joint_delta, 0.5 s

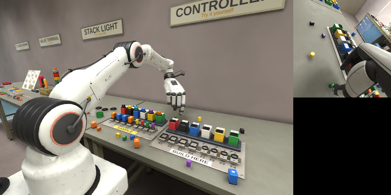R joints -3 59 47 -71 129 92, 707 -76 830, -1 -1 -100, -72 -70 1, 32, tips 21 28 176, 22 102 178, 9 62 105, -14 57 94, -30 55 85. Torso joints 421. Base. Camera -85 -353 1150, 82 51 -28, 52 -85 -4

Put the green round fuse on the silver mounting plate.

R484526484517469508479t501511498i501488498m501500498r500500497l501501498 B500500500
